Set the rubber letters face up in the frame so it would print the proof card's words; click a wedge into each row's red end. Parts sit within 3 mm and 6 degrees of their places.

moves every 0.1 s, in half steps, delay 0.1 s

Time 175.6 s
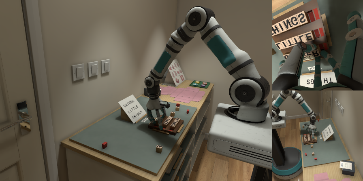C517 R536626503516599499403516520022t500481647i605466635m510514646r488517647l391464633e569483461

R508510498507500513500
R508508500507500511500
R507504503
R505502503
hold
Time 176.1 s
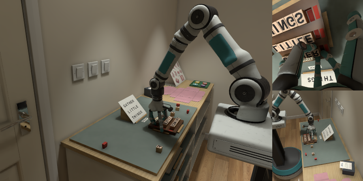C517 R537628504507600504402506520022t500480647i605466635m510514646r488517647l391464633e572481460

hold
hold
Rt500501499r500498499
Rt500500501r500499500
Rt500499500m500501500r500501500
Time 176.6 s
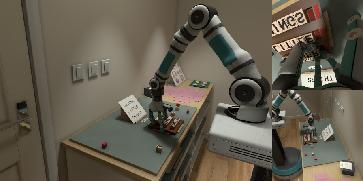C517 R537628504507600504402506520023t500480647i605466635m510514646r489517647l391464633e572481460

R502496500m501501500r499501500
R502492500t500499499m501502500
R502488500m502502500r499501500
R504478499t500495500m503505500r497504500
R507468503500504502500t500493500i504499497m505507501r495506500l498500498
